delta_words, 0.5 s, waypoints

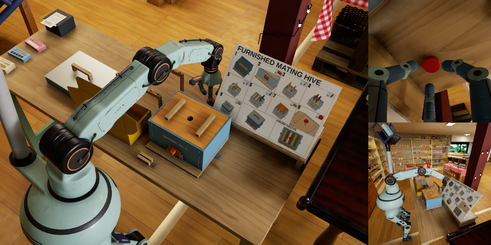R 123 1230 1149, 5 100 -4, 9 3 100, 46, tips 0 -31 146, 27 16 147, -27 15 147. Base. Camera 1284, 0 78 63, 100 0 0

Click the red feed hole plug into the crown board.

R right 2 down 33 away 3 tipaway 0 close 1t500500500i500500500m501500500
